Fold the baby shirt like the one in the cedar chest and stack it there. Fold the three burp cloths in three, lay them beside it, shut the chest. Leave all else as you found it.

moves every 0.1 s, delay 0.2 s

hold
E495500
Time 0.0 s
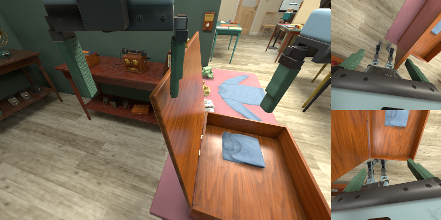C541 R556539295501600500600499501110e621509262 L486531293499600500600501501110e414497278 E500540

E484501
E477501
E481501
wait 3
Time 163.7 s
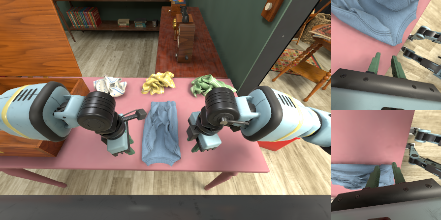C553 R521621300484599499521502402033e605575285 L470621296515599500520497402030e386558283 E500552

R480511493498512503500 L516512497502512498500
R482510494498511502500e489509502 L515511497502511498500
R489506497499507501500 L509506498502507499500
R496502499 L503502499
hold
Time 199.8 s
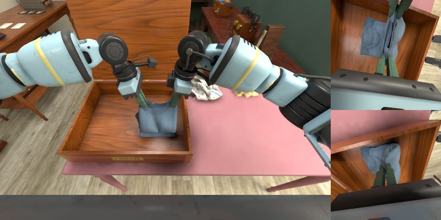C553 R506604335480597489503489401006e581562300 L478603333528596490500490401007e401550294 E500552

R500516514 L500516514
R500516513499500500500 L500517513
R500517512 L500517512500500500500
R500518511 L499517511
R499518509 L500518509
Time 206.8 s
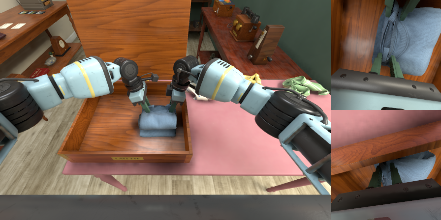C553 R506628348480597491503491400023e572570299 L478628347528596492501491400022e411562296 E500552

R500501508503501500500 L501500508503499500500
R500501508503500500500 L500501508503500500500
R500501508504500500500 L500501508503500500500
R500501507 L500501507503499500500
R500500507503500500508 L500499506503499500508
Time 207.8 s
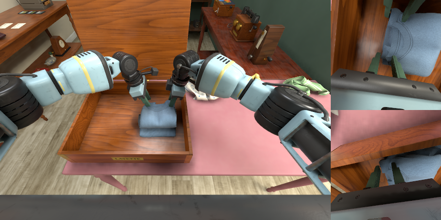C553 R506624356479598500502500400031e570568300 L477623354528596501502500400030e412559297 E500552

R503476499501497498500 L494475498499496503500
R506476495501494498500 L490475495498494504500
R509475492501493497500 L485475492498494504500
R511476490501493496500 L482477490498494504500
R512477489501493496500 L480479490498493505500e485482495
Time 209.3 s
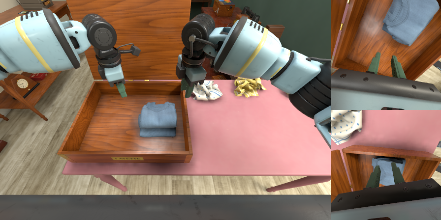C553 R519596343499600500534500406031e583552301 L456596342502600500534500406030e397540292 E500552

R500500500500500500500 L500500500
hold
hold
hold
L506501496500494500540
L512502492500489500540
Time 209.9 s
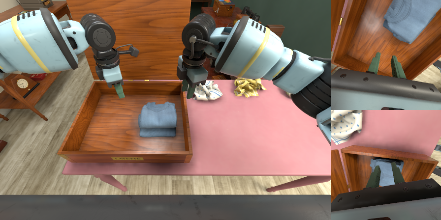C553 R520596342500600500536500407031e584552300 L455596341500600500536500407030e396539291 E500552

L516503490500486500540e506497503
L516504490499485500529
L516505490499485500500
L517506490500484500500
L517507490500483500500
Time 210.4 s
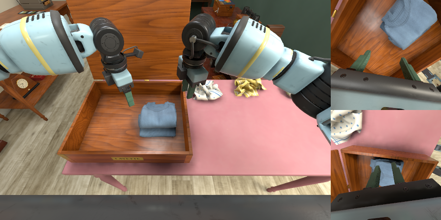C553 R520596342500600500536500407031e584552300 L462597337500600500556500417080e399539293 E500552

L517508490500483499500
L517509491500482499500
L518510491500482500500
L518510491499482500500e513501505
L517510492499482500500
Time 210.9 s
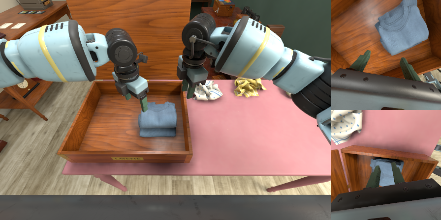C553 R520596342500600500536500407031e584552300 L471602332500600501579500439080e403541295 E500552

L517510493500482500500
L517512492500482500500
L517511493500483499500
L518511493500483499500
L517512494500483500500
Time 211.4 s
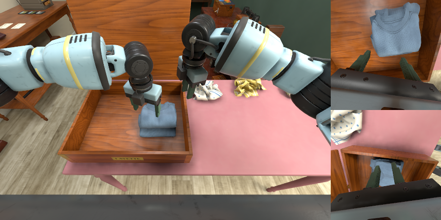C553 R520597342500600500536500407031e584552300 L481608328499600500595501469080e410543298 E500552

L516514495500484500500
L511517496500486500500
L506520498500488500500e508508502
L503526500500493500500e505511501
L501531500e504515500
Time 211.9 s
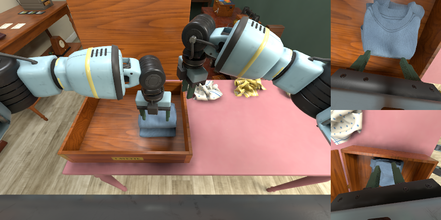C553 R520596342500600500536500407031e584552300 L489617325499600500600501500080e418548300 E500552

L500522500
L499508500500500499500
hold
hold
hold
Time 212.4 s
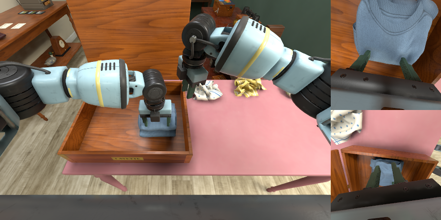C553 R520596342500600500536500407031e584552301 L489625325500600500600500502080e418552300 E500552

L500503500
L500504500
L499504500
hold
R500500501
hold
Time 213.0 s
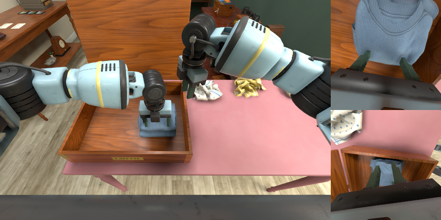C553 R520596342500600500536500407031e584552301 L489626325500600500600500502080e419553300 E500552

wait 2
L499492499500500501490
L500482498500500501490
L500476498499500500490
L499476498499500500490
L497476499
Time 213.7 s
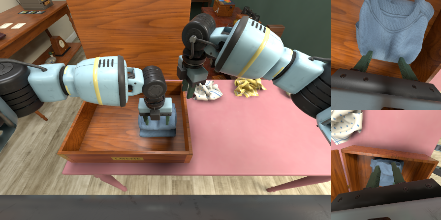C553 R520596342500600500536500407031e584552300 L489620324500600500600500502066e418550300 E500552

L495479500
L490480500e489486497
L485481499
L479482500
L475484500500500500500
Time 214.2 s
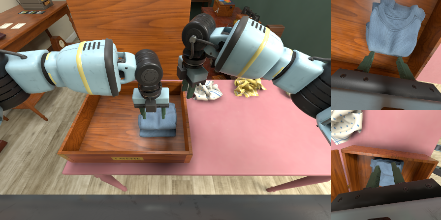C553 R520596342500600500536500407031e584552300 L485608324500600500600500502060e413543299 E500552

L472486500
L471488500
L470491500
L472493501e478493489
L482497501
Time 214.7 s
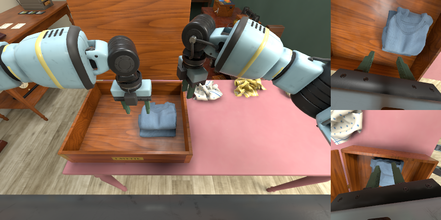C553 R520597342500600500536500407031e584552301 L471601324500600500600500502060e402541295 E500552

L494499500
hold
hold
hold
B500498500
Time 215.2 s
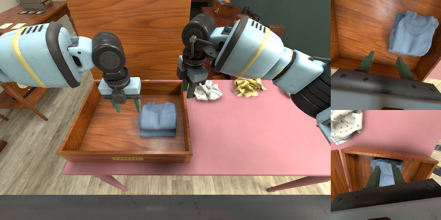C553 R520596342500600500536500407031e584552300 L465600324500600500600500502060e396539291 E500552

B501495500
B501491500
B502488500
B502484500
B503481500
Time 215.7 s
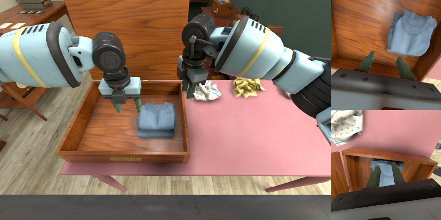C553 R520596342500600500536500407031e583552300 L465600324500600500600500502060e396539291 E500552

B503478501
B504475501
B504472501
B504470500
B504468500
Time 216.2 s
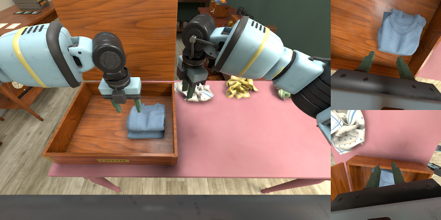C553 R520596342500600500536500407031e584552300 L465600324500600500600500502060e396539291 E500552

B505466500
B505465501
B505463501
B506462501
B506461500
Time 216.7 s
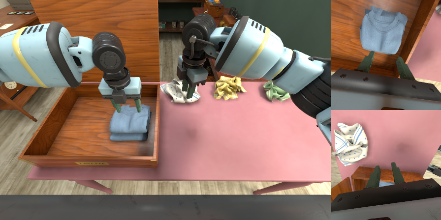C553 R520596342500600500536500407031e582552300 L465600324500600500600500502060e394539291 E500552

B506461500
B505461501
B505462501
B505462501
B506463501
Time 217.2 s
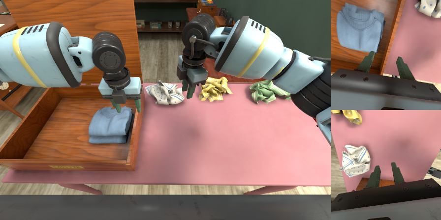C553 R520596342500600500536500407031e584552300 L465600324500600500600500502060e396539291 E500552

B505464501
B505466500
B505468500
B504470500
B504473501
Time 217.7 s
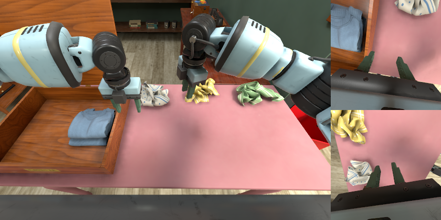C553 R520596342500600500536500407031e584552301 L465600324500600500600500502060e396539291 E500552

B504475501
B503478500
B502481500
B502485500
B502488500
